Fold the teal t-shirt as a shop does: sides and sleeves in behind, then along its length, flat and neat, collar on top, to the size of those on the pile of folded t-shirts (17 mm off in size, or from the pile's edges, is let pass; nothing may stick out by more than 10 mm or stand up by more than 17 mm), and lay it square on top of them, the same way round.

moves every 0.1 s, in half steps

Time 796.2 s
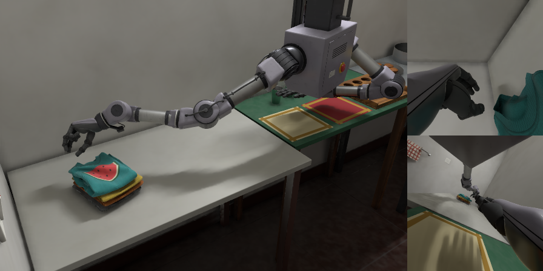C530 R603704655453580461425441470029t555604574i530643597m505654602r480644598l456622585e712675648 L381683535459565436589514457030t515475625i523430625m505431625r489460566l473463559e501663562

L510486499508484497500
L510486501510484497500
L510486501510482497500
L512486499510480497500
L512486499510480497500
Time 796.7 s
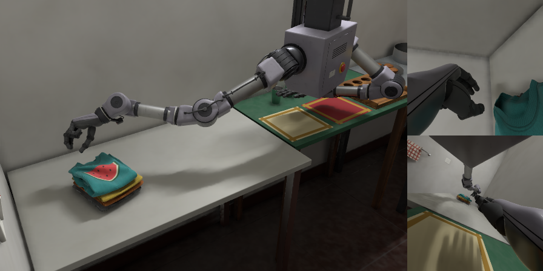C530 R603704655453580461425441470029t555604574i530643597m505654602r480644598l456622585e712675648 L384680534471571436595515473030t515475625i523430625m505431625r489460566l473463559e500661563

L510486497510480497500
L510488497510480497500
L508488497510480495500
L508488495510480495500
L508488493510478497500
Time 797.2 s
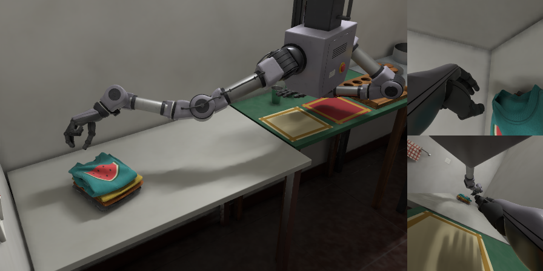C530 R603704655453580461425441470029t555604574i530643597m505654602r480644598l456622585e712675648 L387677534484578439599514492030t515475625i523430625m505431625r489460566l473463559e497658568

L507490491512478497500
L505490492514478501500
L505490490516478505500
L507492486516478507500
L507492484519478509500
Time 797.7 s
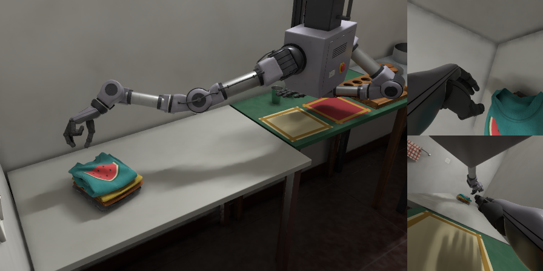C530 R603704655453580461425441470029t555604574i530643597m505654602r480644598l456622585e712675648 L389675531494585448598515514030t515475625i523430625m505431625r489460566l473463559e494653572

L507492486521478511500
L507490486521478511500
L509492483521478511500
L509492483519480511500
L509494483519478511500
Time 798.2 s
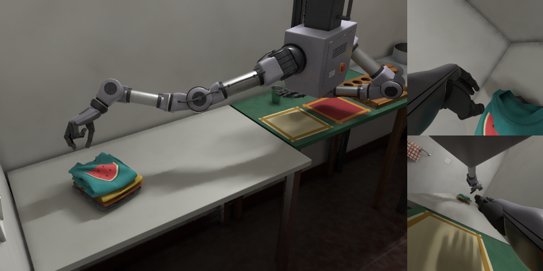C530 R603704655453580461425441470029t555604574i530643597m505654602r480644598l456622585e712675648 L391673528494593463591520536030t515475625i523430625m505431625r489460566l473463559e494651569

L509494483521478511500
L509494483521478511500
L509494483521480511500
L509498485521480509500
L509498485519478509500
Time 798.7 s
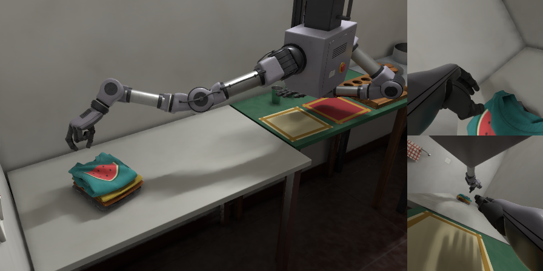C530 R603704655453580461425441470029t555604574i530643597m505654602r480644598l456622585e712675648 L393672524491597479581519556030t515475625i523430625m505431625r489460566l473463559e495650565

L509498485519480511500
L509498485517482513500
L507500486515486515500
L505500486513490517500
L501500486513492517500
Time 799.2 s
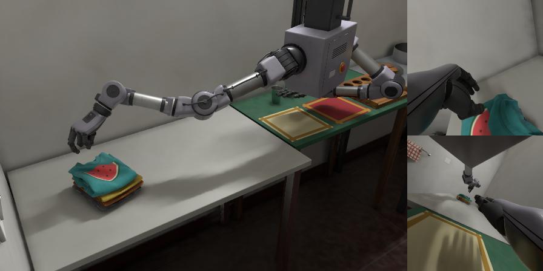C530 R603704655453580461425441470029t555604574i530643597m505654602r480644598l456622585e712675648 L395672521481598492569520570030t515475625i523430625m505431625r489460566l473463559e499651556

L499500486511492517500
L497500486511492517500
L497500484511494515500
L495500484511494515500
L493502484511494515500
